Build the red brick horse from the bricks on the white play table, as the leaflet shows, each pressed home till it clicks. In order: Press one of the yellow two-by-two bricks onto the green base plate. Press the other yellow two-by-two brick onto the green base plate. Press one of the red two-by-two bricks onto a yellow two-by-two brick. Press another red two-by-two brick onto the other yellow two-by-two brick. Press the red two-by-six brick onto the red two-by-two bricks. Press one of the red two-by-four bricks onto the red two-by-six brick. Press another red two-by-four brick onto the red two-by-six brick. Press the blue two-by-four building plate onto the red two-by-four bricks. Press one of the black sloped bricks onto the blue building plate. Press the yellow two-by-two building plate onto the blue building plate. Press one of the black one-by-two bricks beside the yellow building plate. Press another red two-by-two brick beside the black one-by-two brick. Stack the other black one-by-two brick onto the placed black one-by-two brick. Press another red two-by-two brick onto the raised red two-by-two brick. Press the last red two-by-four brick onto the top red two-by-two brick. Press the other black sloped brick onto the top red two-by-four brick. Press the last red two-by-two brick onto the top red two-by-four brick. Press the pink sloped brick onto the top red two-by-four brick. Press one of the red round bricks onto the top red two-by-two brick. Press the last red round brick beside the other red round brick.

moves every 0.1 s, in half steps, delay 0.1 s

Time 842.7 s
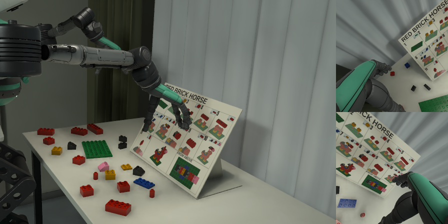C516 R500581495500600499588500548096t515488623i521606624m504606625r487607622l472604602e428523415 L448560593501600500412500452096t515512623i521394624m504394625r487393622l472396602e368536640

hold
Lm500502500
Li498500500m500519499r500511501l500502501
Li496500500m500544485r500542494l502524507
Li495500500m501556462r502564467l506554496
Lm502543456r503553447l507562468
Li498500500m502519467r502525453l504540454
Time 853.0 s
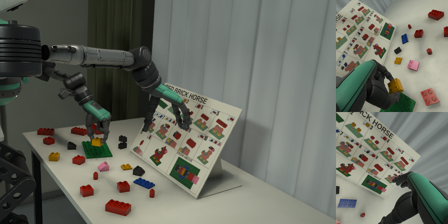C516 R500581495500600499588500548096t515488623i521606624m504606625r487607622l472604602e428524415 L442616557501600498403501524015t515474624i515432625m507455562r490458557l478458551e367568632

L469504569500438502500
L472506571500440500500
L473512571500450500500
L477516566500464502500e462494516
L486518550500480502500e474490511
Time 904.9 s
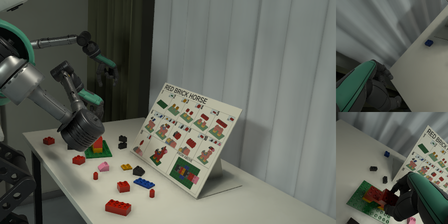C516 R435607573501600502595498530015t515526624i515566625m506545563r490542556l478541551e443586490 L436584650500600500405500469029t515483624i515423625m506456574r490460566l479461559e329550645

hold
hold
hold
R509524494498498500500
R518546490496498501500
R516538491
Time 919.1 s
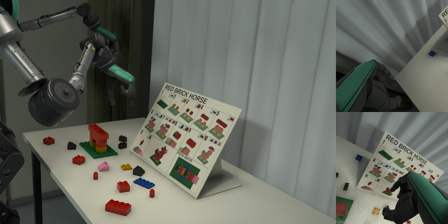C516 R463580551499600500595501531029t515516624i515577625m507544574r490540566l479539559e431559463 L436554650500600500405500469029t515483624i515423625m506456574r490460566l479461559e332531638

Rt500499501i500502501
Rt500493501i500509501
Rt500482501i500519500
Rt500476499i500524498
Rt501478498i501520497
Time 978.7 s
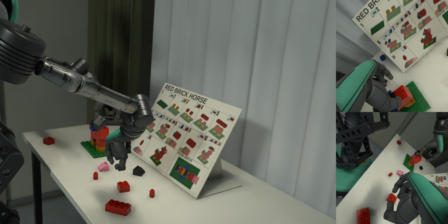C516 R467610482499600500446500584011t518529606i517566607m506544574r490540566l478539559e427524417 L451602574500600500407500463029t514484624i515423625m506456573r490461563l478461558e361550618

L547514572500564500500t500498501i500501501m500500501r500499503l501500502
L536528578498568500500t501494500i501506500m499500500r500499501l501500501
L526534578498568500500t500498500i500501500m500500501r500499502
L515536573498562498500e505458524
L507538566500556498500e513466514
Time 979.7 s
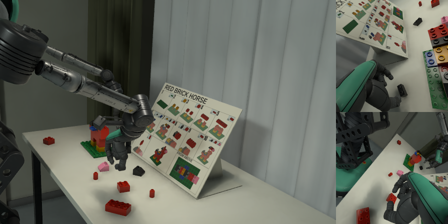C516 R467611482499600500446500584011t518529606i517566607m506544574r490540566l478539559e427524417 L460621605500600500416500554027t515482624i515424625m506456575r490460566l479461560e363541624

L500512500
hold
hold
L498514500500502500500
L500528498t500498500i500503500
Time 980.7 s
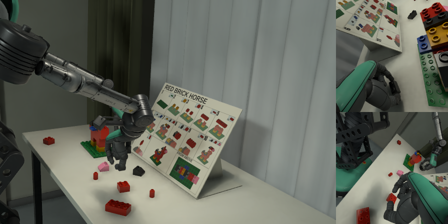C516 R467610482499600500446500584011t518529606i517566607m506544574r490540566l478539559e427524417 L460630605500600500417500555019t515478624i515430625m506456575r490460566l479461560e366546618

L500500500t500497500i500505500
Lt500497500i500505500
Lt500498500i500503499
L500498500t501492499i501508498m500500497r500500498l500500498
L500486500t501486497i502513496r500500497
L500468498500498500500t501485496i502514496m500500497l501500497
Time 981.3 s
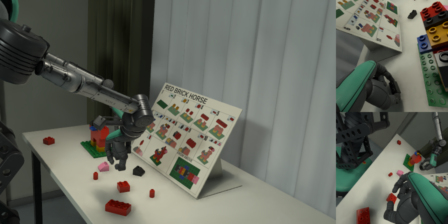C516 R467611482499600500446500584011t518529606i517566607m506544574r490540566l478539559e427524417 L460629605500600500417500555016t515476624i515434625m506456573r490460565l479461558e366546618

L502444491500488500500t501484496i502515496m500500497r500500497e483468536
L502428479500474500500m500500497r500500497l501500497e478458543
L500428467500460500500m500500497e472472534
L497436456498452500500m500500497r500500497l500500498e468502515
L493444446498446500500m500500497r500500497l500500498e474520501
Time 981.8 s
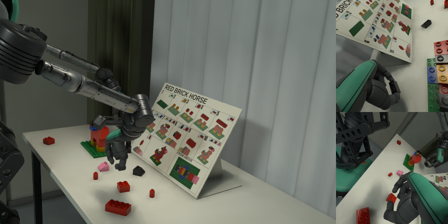C516 R467610482499600500446500584011t518529606i517566607m506544574r490540566l478539559e427524417 L460614599500600500407500536015t515475624i515434625m507456569r490460561l479461555e361539626

L490450439500442500500
L483456434502440500500m500500497r500499497l500499498
L474460432500438500500
L464466434500438500500
L456472435500440500500m500499498r500499499l500499499
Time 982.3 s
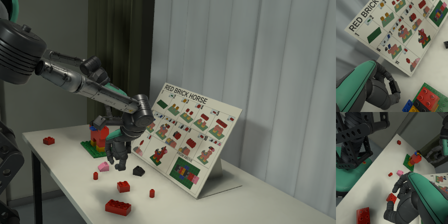C516 R467611482499600500446500584011t518529606i517566607m506544574r490540566l478539559e427524417 L455602582500600499402500482015t515475624i515434625m507456565r490459557l479460552e357546624

L450482445502450500500
L444490456502462500500
L454504475500476502500r499499499l500499499e496514489
L472514493
L488516502
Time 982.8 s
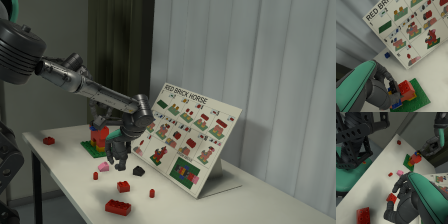C516 R467610482499600500446500584011t518529606i517566607m506544574r490540566l478539559e427524417 L442599571502600500414501449016t515475624i515434625m507455563r490458556l478458551e357553617

L496508501500500502500
L498502500
hold
hold
L501508506
L505518513498502502500
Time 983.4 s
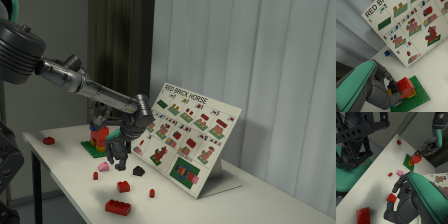C516 R467610482499600500446500584011t518529606i517566607m506544574r490540566l478539559e427524417 L441600572501600500414501449016t515475624i515434625m507455563r490458556l478458551e356554617

L505518513498504502500
L502512510
L501508504
L500506502
L500504502
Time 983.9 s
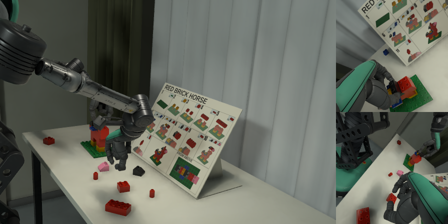C516 R467610482499600500446500584011t518529606i517566607m506544574r490540566l478539559e427524417 L442604574500600500413499450016t515475624i515434625m507455563r490458556l478458551e355554618

hold
hold
L500504500
L500508500
L500512500
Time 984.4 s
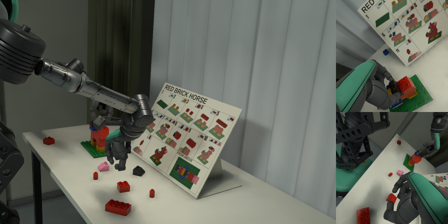C516 R467610482499600500446500584011t518529606i517566607m506544574r490540566l478539559e427524417 L442604574500600500413500450016t515475624i515434625m507455563r490458556l478458551e355554618

L498516502
hold
L498512500
hold
hold
L500506500t501488497i502512497r500499500
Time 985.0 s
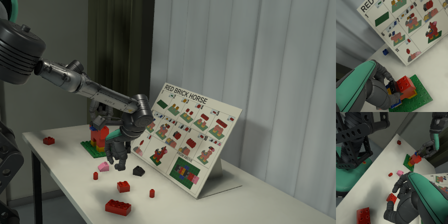C516 R467610482499600500446500584011t518529606i517566607m506544574r490540566l478539559e427524417 L442605574500600500413500450015t515475624i515434625m507455563r490458556l478458551e355554617

L500502500t500496499i500504499
L500500500t500501500i500499500r500501500
Lt500501500r500501500
L500494500t500502500i500498500
L498484500t500502500i500498500
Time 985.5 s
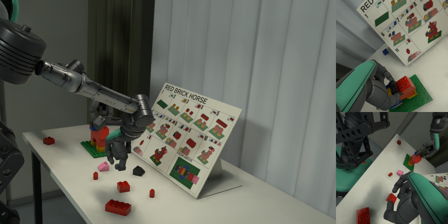C516 R467611482499600500446500584011t518529606i517566607m506544574r490540566l478539559e427524417 L442605574500600500413499450018t514477624i515432625m507455563r490458556l478458551e355554617

L496472501t500506500i500493500m500500502r500500501l500501501
L488466502500498500500i500493500m500501506r500501504
L459472510500492500500l501502505
L424484517500486500500m500500506r500501507l501501503e453492528
L399508525500476500500m500500506l501502506
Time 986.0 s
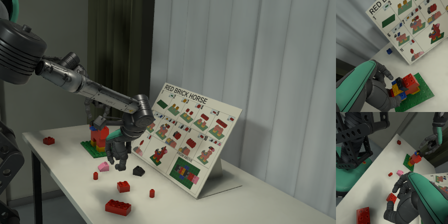C516 R467611482499600500446500584011t518529606i517566607m506544574r490540566l478539559e427524417 L436599576500600500415500447027t514483624i515424625m507456568r490459560l478460554e352553620

L389530525500468502500t501500500r500500504
L389546525500464502500r500500502l500501504
L391552524500464500500r500500502
L393556524500464500500e427496504
L398560523500466502500e437494502
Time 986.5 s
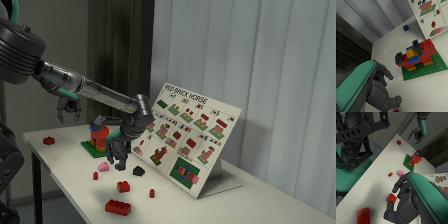C516 R467610482499600500446500584011t518529606i517566607m506544574r490540566l478539559e427524417 L407608582501600499435500424028t515483624i515424625m507456574r490460565l478461559e332553624

L412558520502472502500e447494499
L432554516502482502500e459496498
L459542508500490502500m500500501
L478532504
L494516501500500500500
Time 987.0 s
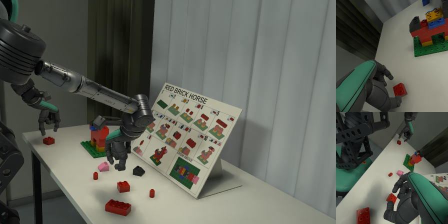C516 R467610482499600500446500584011t518529606i517566607m506544574r490540566l478539559e427524417 L389622587500600500450500413028t515483624i515424625m507456574r490460566l478461559e319552624

hold
hold
hold
L498516500500506500500
L496532501500512500500t500498500i500503500
L496534501500510500500t500495500i500505500
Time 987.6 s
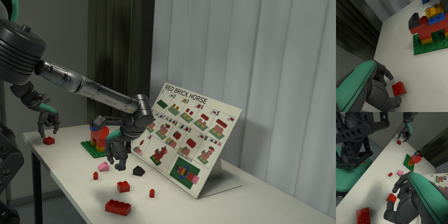C516 R467610482499600500446500584011t518529606i517566607m506544574r490540566l478539559e427524417 L389625587500600500448500414028t515483624i515424625m507456574r490460566l478461559e318552624

L498526500
L500518500i500505500
Lt500497500i500505500
L500502500t500497500i500505500
Lt500497500i500505500
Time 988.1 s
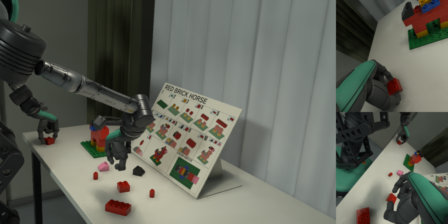C516 R467610482499600500446500584011t518529606i517566607m506544574r490540566l478539559e427524417 L388631587500600500445500417019t515477624i515431625m507456574r490460566l478461559e318553623

Lt500497500i500503500
Lt500496500i501505499m499500499
L500498498t501490498i502511497m500500497r500500497l501499498
L503486495t501485496i503516495
L510470488m500500497r500500497l501499497
L529454472500504500500t501484496i502516495m500500497r500500497
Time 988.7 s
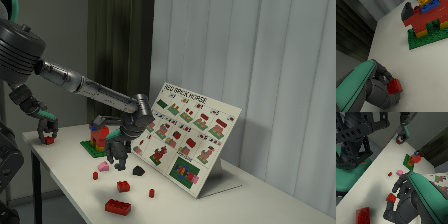C516 R467610482499600500446500584011t518529606i517566607m506544574r490540566l478539559e427524417 L388630586500600500445500417016t515476624i516434625m507456572r490460564l479460558e318553623

L550442455500510500500m500500497l500500498e545518489
L566436444500516500500m500500497r500500497l500500498e562522485
L578436441500522500500m500500497r500500497l500500498
L587440446500524500500
L592442451500524500500m500500497r500499497l500499498
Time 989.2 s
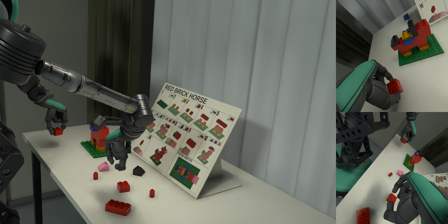C516 R467610482499600500446500584011t518529606i517566607m506544574r490540566l478539559e427524417 L402615575500600500436500424015t515476624i515434625m507456568r490460560l479460554e330558620

L595444456500524500500e584506479
L599446464498524498500i502515496m500500497l500499498e584494481
L603450473498524498500e578488484
L603458485500524500500m500499498r500499499l500499499e572484483
L592480502500518500500e553484489
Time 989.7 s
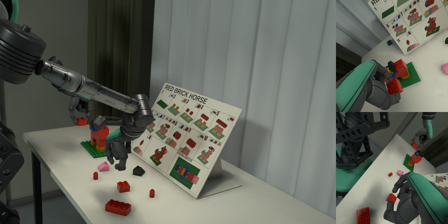C516 R467610482499600500446500584011t518529606i517566607m506544574r490540566l478539559e427524417 L428600564500600500420500440015t515475624i515434625m507456564r490459557l478459552e352559614

L573500518500510498500e532486496
L543514522500506498500r499499499
L518518519
L504514511
hold
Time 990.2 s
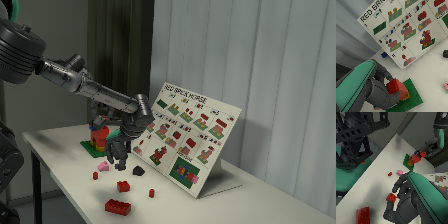C516 R467610482499600500446500584011t518529606i517566607m506544574r490540566l478539559e427524417 L445600567499600500414499448016t515475624i515434625m507455563r490458556l478458551e360556612

hold
hold
L499510506
L500518512
L500518512
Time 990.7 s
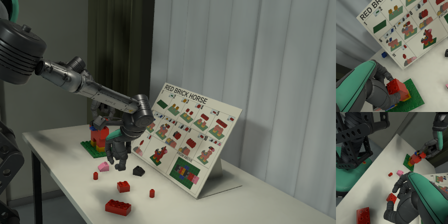C516 R467610482499600500446500584011t518529606i517566607m506544574r490540566l478539559e427524417 L445603568500600500414500448016t515475624i515434625m507455563r489457556l478458551e359556612

L500510508
L501508504
L501506504
hold
hold
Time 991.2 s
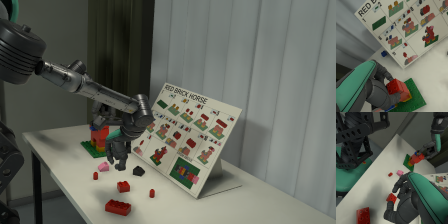C516 R467610482499600500446500584011t518529606i517566607m506544574r490540566l478539559e427524417 L445605569500600500414500448016t515475624i515434625m507455563r489457556l478458551e359556613

hold
L500506500t502477493i503522492
L500510500t503476493i504523492
L498518500t503475493i504523492
L498524500
L498522500
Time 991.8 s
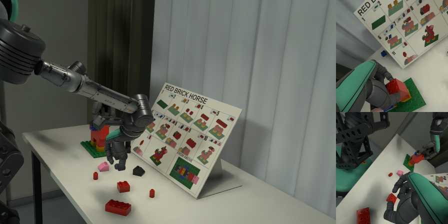C516 R467610482500600500446500584011t518529606i517566607m506544574r490540566l478539559e427524417 L445606569501600500414500448015t515475624i515435625m507455563r489457556l478458551e358557612

Lr500499500
Lt502476493i504524492
hold
Ri500500501
Rt500497504i499504506
Rt500487514i497516515
Rt501472517i497530516
Rt500467513i499534509
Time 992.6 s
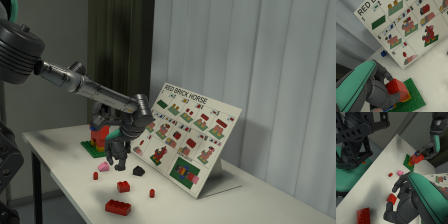C516 R467610482500600500446500584018t518525611i516571615m506544574r490540566l478539559e427524417 L445606569501600500414501448015t515475624i515435625m507455563r490457556l478458551e358557612

Rt498472504
Rt497485499
Rt498493498
hold
Rt499506501i500498501 L498518500t502482495i503518494
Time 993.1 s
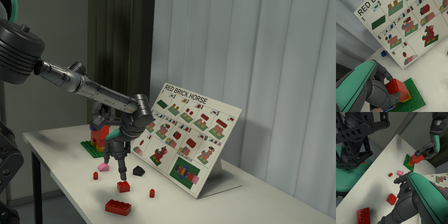C516 R467610482500600500446500584071t516488623i515605624m506544575r490540566l478539559e427524417 L445606569501600500414501448015t515475624i515435625m507455563r490457556l478458551e358557612

R504492501t499513502i500492502 L498510500t501494499i501506499
R508486498500502500500t499516501i500489501 L498502500t500501500i500499500
R520484496500506500500t500512500i500488501 L500502500t500501500i500499500
R531490492500512500500t500509500i500489500 L500502500t500502500i500499500
R530502488500524500500t500511500i500488500 Lt500502500i500498500
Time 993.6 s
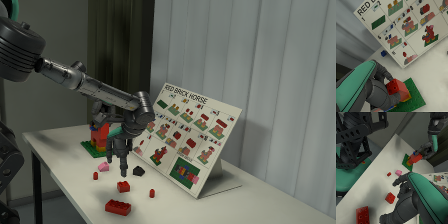C516 R470608481500600500449500586048t515505624i515593625m506544575r490540566l478539559e427523417 L445606569500600500414500448018t515477624i515433625m507455563r490457556l478458551e358557612

R523514483500536500500t500507500i500489500 L498498500t500506500i500493500m500501502r500501501l500501501
R516520480500542500500t500505500i500489500 L500492500t500507500i500490500m500501506r500500503l500500503
R508524480500544500500t500503500i500495500 L500484500t500504500i500493500m500502507r500502506l500501504
R500526482500544500500i500495500 L498474502m500501507r500501503l501502506
R496526480500544500500t500502500i500498500 L492468510m500500506r500503504e499486515
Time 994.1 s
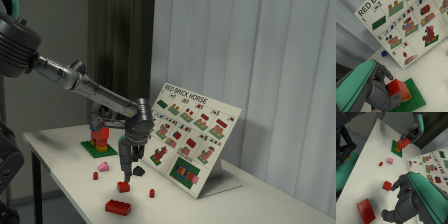C516 R475612477499600500478500597033t515513625i515578626m506544575r490540566l478539559e425520414 L445604569500600500414500448028t515483624i515424625m507456568r490458559l478458554e358557613

R492526481500544500500t500503500 L473462530r500501505l501500502e478480535
R489524484500544498500i500496500m500500499 L451464553500504500500l500500502
R487524484500540498500t501507499i501492499m500500498r500501498l501501499 L433482571500508500500r500500502
R487520488500534500500t500501500i500499500m500499500r500501500l501500500 L423502581500512500500r500500501
R486522491500528500500i500503500m500500501 L419514586500514500500l501501501
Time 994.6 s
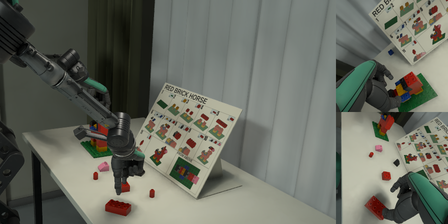C516 R473619472500600500518500598026t515517625i515573625m506544574r490540566l478539559e423513411 L436596580500600500413500451028t515483624i515423625m507456574r490460565l478460559e348551623

R488524492500520500500m500500501r500500501 L419520584498514500500e390434553
R493522493500510500500t500499500 L421524583498512500500e397424543
R497518496 L421526583500512502500
R498510498 L421528583500514502500
L423528581500512500500
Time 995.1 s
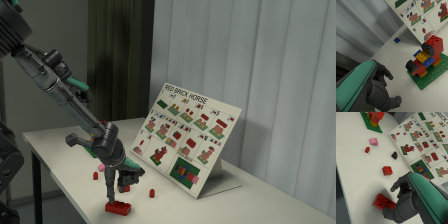C516 R470624470499600500533500594027t515517625i515576625m506544574r490540566l479539559e423513411 L414602602500600500408500462028t515483624i515423625m507456574r490460566l479461560e319534636

L433524573500508500500
L445520560500506500500
L461516540
L477510525
L488504513
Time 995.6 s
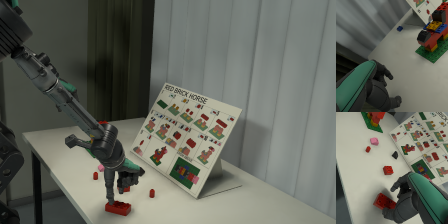C516 R470625470499600500533500595027t515517624i515576625m506544574r490540566l479539559e423514411 L398608620500600500405500469028t515483624i515423625m507456574r490460566l479461560e304518637

hold
hold
hold
R497516496500502500500
R493530493t500504500i500497500
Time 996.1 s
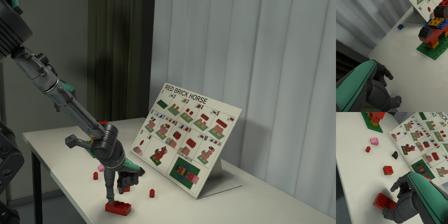C516 R470626470500600500533500594027t515517624i515576625m506544574r490540566l479539559e422515411 L396608621500600500405500469028t515483624i515423625m507456574r490460566l479461560e303516636

R493534495500502500500t500506500i500495500
R500528498
R500518500t500505500i500495500
R500506500t500504500i500495500
R500502500t500504500i500495500
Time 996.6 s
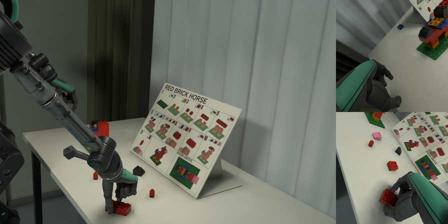C516 R469632469499600500534500594018t515524625i516570626m506544574r490540566l479539559e422520412 L396608621500600500405500469028t515483624i515423625m507456574r490460566l479461560e303516636

Rt500505500i500495500 L500500500
Rt500507498i500493498m500500499r500500499
Rt501515496i502485496m500500497r500500497l500500498
R500498500t502521493i503479493
R497486507m500500497r500500497l501500497 L500500500
R493474518t502521494i503479493m500500497r500500497
R489466535500502500500i503478493m500500497l501501497
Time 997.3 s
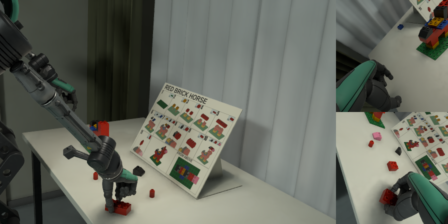C516 R469630470500600500534500594014t515527624i516568625m506544571r490540563l479539557e422518411 L396608621500600500405500469028t515483624i515423625m507456574r490460566l479461560e303517636

R484464550500504500500m500500497r500500497
R481466557500506500500
R482472553500508500500i502479493m500500497r500501497l500500498
R483476548500510502500
R485478546500510502500
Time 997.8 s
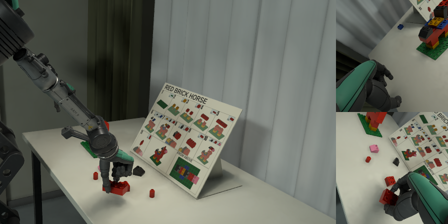C516 R464622483500600500538500592014t515527624i515567625m506544566r490541559l479540553e423514412 L396608621500600500405500469028t515483624i515423625m507456574r490460566l479461560e303517637

R485480546500510500500m500500497r500501498l500501498
R479476559500514500500
R475468578500520500500
R474462591500524498500m500501499r499501499l500501499e507542517
R471460600500526498500
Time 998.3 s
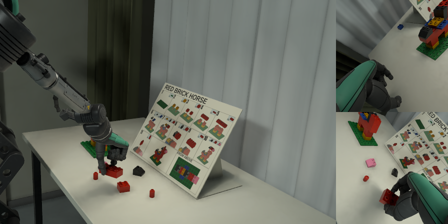C516 R459616498499600500548500588014t515527624i515567625m506544563r490542557l479541551e424518413 L396608621500600500405500469028t515483624i515423625m507456574r490460566l479461560e303517636

R468460606500526500500
R466462607500526500500
R466462605500526500500
R466462605500526500500
R466464607500526498500
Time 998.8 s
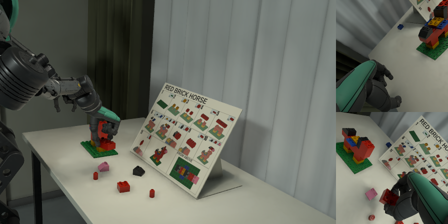C516 R450605529499600501570500572014t515527624i515567625m506545563r490542556l478542551e426546429 L396608621500600500405500469028t515483624i515423625m507456574r490460566l479461560e303517636

R466466607498526498500e506588621
R466466607498524500500e506570631
R469466608500522500500e499556637
R470472602500520500500e494538630
R475478589500514500500
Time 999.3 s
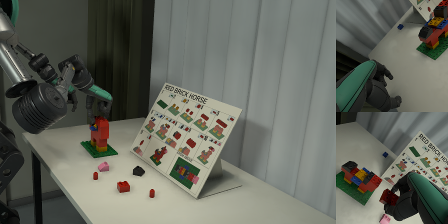C516 R442596555500600500583500556014t515527624i515567625m506545563r490542556l478542551e426562457 L396608621500600500405500469028t515483624i515423625m507456574r490460566l479461560e303517636

R483488569t501521493r500501500
R495502544500502500500
R502506522
R502504508
hold
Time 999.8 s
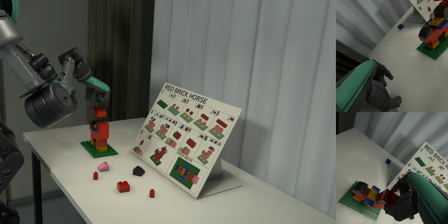C516 R439594571500600499587501550014t515527624i515567625m506545563r490543556l478542551e425565476 L396608621500600500405500469028t515483624i515423625m507456574r490460566l479461560e303517636

hold
R514520497502496500500
R526538497502494500500
R522534496
R512516498500498500500
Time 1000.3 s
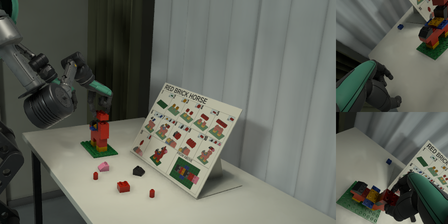C516 R442600571500600500585500552014t515527624i515567625m506545563r490543556l478542551e425565473 L396608621500600500405500469028t515483624i515423625m507456574r490460566l479461560e303517636

R505508497
R502506498
hold
hold
R500498500
